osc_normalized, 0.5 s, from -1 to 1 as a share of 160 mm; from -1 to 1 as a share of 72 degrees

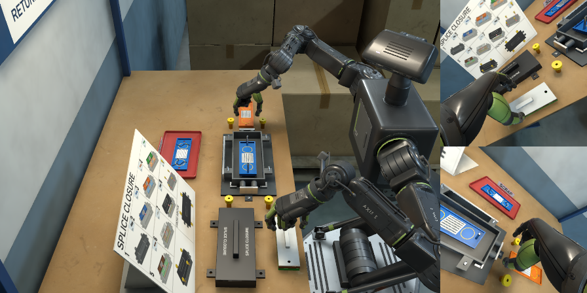R 460 -155 104, 1 0 -100, 100 0 1, 36, tips 15 12 125, 15 82 125, 7 43 74, -10 40 66, -22 40 58. L 358 342 82, 0 0 -100, -100 0 0, 61, tips 15 -9 125, 24 -85 126, 7 -85 125, -10 -40 66, -21 -39 60. Base. Camera 491 1135 996, 4 -78 -63, -100 -3 -2

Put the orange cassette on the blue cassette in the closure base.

[0.004, -0.696, -0.132, -0.001, 0.002, -0.003, 0.25, 0.000, 0.000, 0.000, 0.000, 0.000, 0.000, 0.000, 0.000, 0.000, 0.000, 0.000, 0.000, 0.003, -0.009, 0.012, -0.002, -0.001, 0.001, 0.000, 0.000, 0.000, -0.26, 0.000, 0.000, 0.000, 0.000, 0.000, 0.000, 0.000, 0.000, 0.000, 0.000, 0.000, 0.000, 0.000, 0.000, 0.000, 0.000, 0.000, 0.000]
